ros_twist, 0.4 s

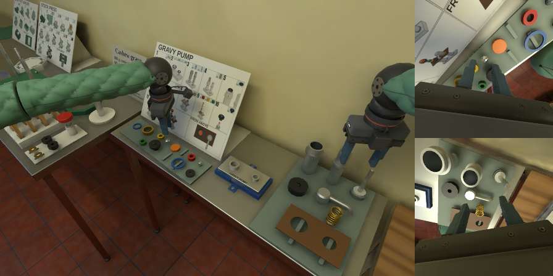R 785 -655 163, 0 0 -100, -1 -100 0, 58. L 941 -104 79, -1 0 -100, -100 0 1, 31. Base. Camera 310 -368 637, 72 14 -68, 16 -99 -3

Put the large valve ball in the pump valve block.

right_twist: {linear: {x: 0.000, y: 0.000, z: 0.001}, angular: {x: 0.00, y: 0.00, z: 0.00}}
right_gripper: {position: 0.058}
left_twist: {linear: {x: 0.000, y: 0.000, z: -0.006}, angular: {x: -0.01, y: -0.01, z: -0.03}}
left_gripper: {position: 0.031}
cmd_vel: {linear: {x: 0.000, y: 0.000}, angular: {z: 0.000}}
